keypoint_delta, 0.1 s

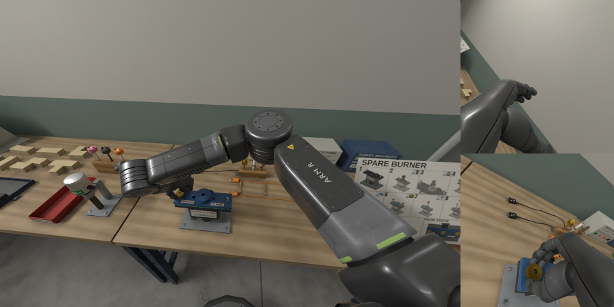R -176 454 336, -3 100 2, 44 0 90, 21, tips 15 28 124, 24 64 126, 7 64 125, -10 43 56, -22 42 51. L -263 -17 188, 50 8 86, 84 19 -50, 96, tips 15 12 123, 21 -106 124, 4 -106 125, -13 -107 122, -28 -104 102. Base. Head -15 38. Camera 1430, 0 63 78, 100 -1 0

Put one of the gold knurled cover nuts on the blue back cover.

R497501501518500507491500487t500501500i500500500m500499500r500500500l501500500 L499500500 B500500500
